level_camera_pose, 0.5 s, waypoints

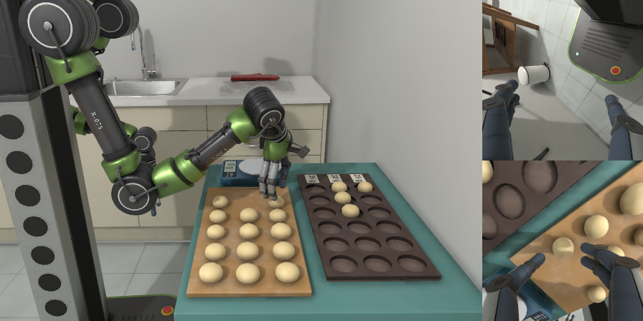R 82 438 890, 0 100 0, -51 0 -86, 53, tips 0 -36 146, 12 35 147, -12 35 147. L -308 638 1163, 20 76 -62, -24 65 72, 126, tips 0 75 145, 12 -74 147, -12 -74 147. Base. Camera 1351, -1 38 93, 100 2 0
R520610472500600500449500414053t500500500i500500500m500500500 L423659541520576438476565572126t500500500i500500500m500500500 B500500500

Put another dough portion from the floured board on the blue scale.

R521617472500600500450500414039t500508500i500493500m500493500
